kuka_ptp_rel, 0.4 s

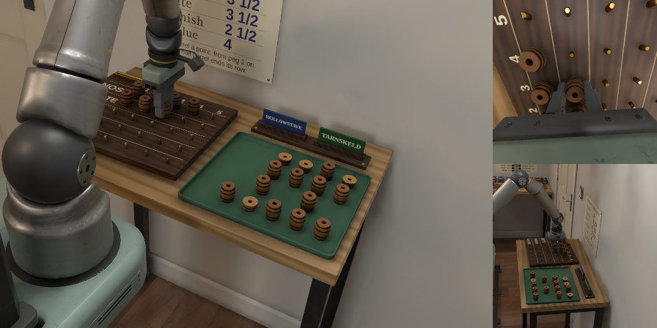R joints -12 37 5 106 -5 38 -72, 525 144 903, 0 0 -100, -100 -4 0, 28. Torso joints 557. Base. Camera -352 -443 1526, 75 31 -59, 44 -89 9

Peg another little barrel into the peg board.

PTP_REL {A1 0.11, A2 -0.01, A3 0.13, A4 -0.02, A5 -0.14, A6 0.02, A7 -0.41}
GRIP(39.8)
